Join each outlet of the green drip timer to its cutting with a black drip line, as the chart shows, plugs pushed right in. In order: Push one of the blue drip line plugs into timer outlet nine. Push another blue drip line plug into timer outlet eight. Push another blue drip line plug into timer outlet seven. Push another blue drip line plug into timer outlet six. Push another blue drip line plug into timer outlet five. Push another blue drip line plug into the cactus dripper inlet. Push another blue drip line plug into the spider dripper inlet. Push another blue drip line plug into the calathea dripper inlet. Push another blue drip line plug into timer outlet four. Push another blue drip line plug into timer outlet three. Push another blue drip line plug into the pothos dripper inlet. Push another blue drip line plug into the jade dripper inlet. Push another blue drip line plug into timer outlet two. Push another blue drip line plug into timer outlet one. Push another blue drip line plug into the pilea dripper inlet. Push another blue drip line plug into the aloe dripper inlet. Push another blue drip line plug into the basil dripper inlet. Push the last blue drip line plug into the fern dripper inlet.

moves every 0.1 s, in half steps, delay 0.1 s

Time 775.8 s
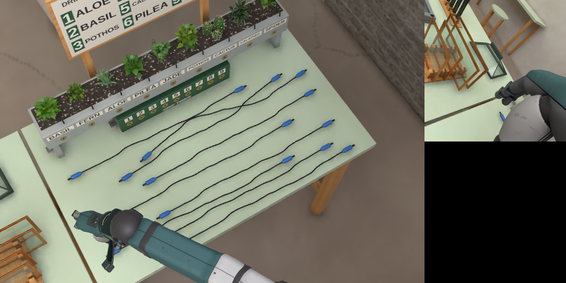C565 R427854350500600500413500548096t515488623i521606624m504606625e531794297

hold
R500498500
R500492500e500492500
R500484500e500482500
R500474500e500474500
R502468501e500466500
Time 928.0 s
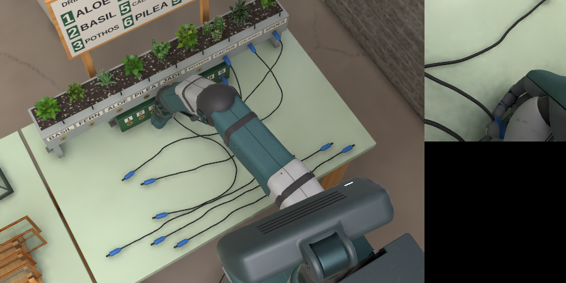C565 R464913467527573562431560459000t518535605i519557607m506543571e502787405

R491496515i503484490m500500497
R486498516m500500497
R484496515m500500497
R492494516m500500497
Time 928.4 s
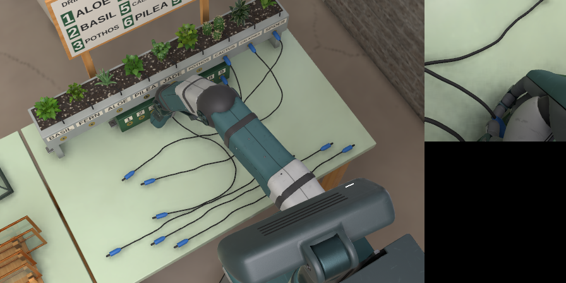C565 R463913468527573562431560459000t519536605i519556607m506543567e502788406

R496490518
R492494516t500515492m500501498
R490498513
R493496510
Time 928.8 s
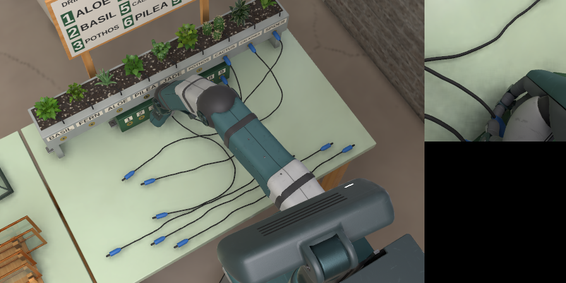C565 R464913468527573562432560458000t520537604i519556607m506544565e502788406

R497496505
R498496504
hold
R496496505
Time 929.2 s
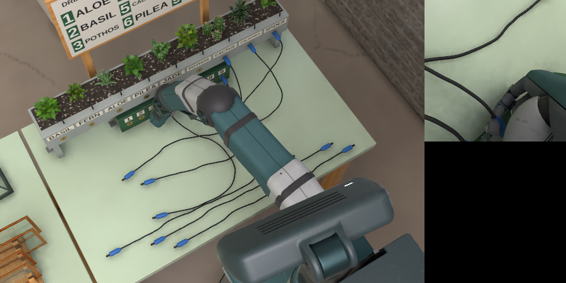C565 R464913468527573563431560459000t519537605i519556607m506544564e502788406

hold
Rt501511494i502488492m500500499
Rt500504498i500495498
R498498504t500499500i500501500m500500501
R499498502t500496502i500503500m500500501
R501498498500500500500t500495502i500505500
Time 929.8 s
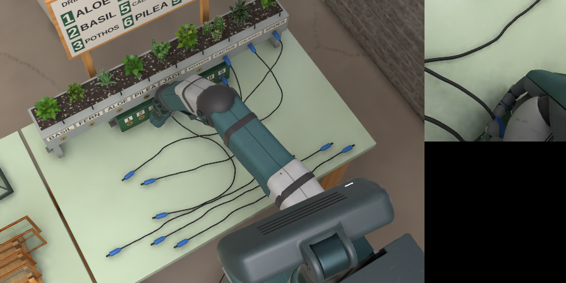C565 R464913468526573563431560459001t519535605i519558608m506544564e502787406

R500486482500498500500t499490501i499510500m500499504
R500474467500496500500t498493500i498510500m500499507
R497466459500494500500i499506500m500499507
R495466458498494499500t499500500i499501500m500500506
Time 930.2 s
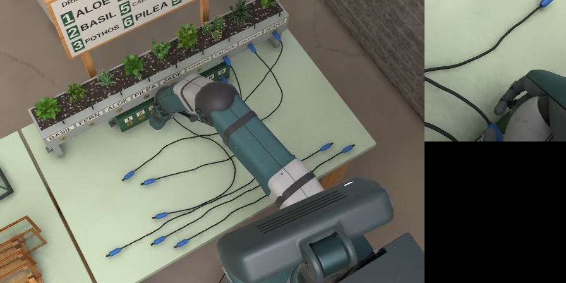C565 R464909463525573564432560458014t518526606i518567608m506543569e501783405

R497478474
hold
R500500500500500500500m500500501
R500500500
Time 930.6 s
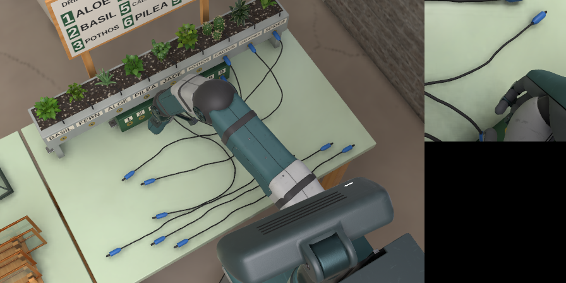C565 R463905459524573564433560456013t517527606i517567608m506543573e500776402

Rm500500501
R503496495500502500500
R516478475502508505500
R536456451503518512500
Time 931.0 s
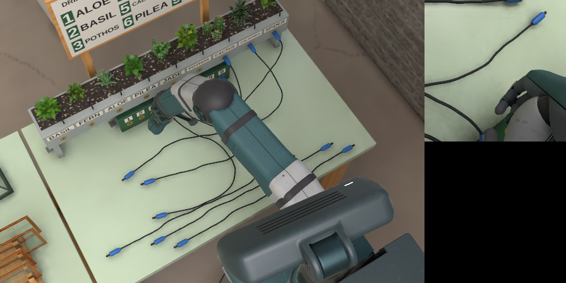C565 R463905458524573564432560457013t517527606i517567608m506543574e500776402

R564446444503530517500
R589448451504538520500
R605454465503544521500
R612460473503546521500
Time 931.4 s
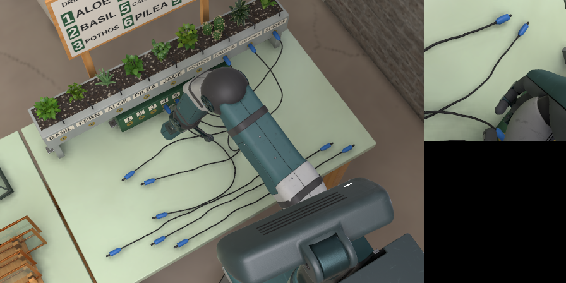C565 R481893446530575559415549480013t517527606i517567608m506543574e508755399

R618468476503548521500
R619474477503548521500
R622484480503550521500
R624494481505552522500
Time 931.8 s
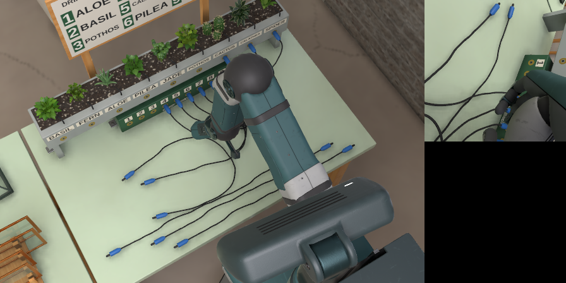C565 R505887440536579549407535513013t517527606i517567608m506543574e520747401

R625508479506552520500
R624516477506552520500
R619526477508552521500
R614534479508552519500
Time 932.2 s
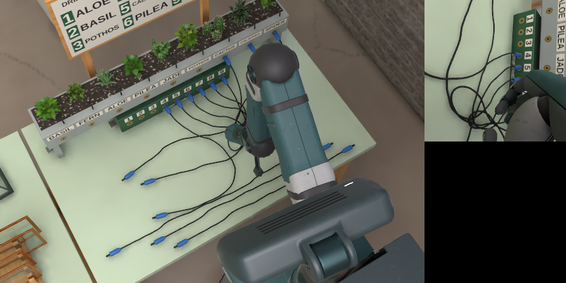C565 R529890434540583538415518549013t517527606i517567608m506543574e532751409

R603538482508548517500
R591540485508542515500
R577544488509538513500
R566550491507534512500
